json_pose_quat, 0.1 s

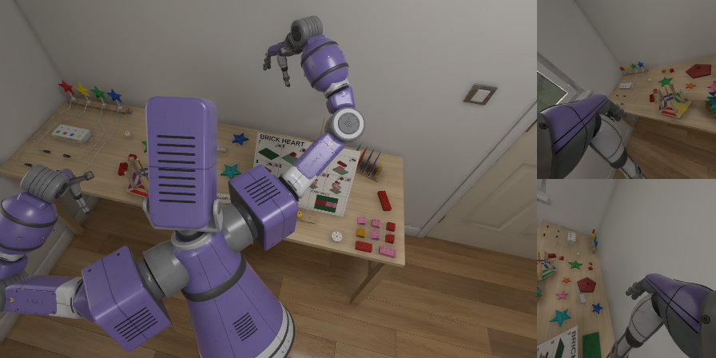R 439 -512 1270, 0 0 -100, 100 0 0, 96, tips 15 -12 123, 24 105 124, 6 106 125, -10 40 67. L 439 205 1141, 0 0 -100, -100 0 0, 96, tips 15 12 123, 21 -106 124, 4 -106 125, -13 -107 122. Base. Camera -282 58 1909, 47 -36 -80, -59 -81 2
{"right": {"position": [0.439, -0.512, 1.270], "rotation": [0.001, -0.707, -0.707, 0.000], "gripper": 0.096, "thumb": [0.015, -0.012, 0.123], "index": [0.024, 0.105, 0.124], "middle": [0.006, 0.106, 0.125], "ring": [-0.010, 0.040, 0.067]}, "left": {"position": [0.439, 0.205, 1.141], "rotation": [0.001, 0.707, -0.707, 0.000], "gripper": 0.096, "thumb": [0.015, 0.012, 0.123], "index": [0.021, -0.106, 0.124], "middle": [0.004, -0.106, 0.125], "ring": [-0.013, -0.107, 0.122]}, "base": [0.000, 0.000, 0.000]}

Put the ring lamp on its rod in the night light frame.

{"right": {"position": [0.439, -0.512, 1.271], "ring": [-0.010, 0.040, 0.066]}, "base": [0.000, -0.002, -0.004]}
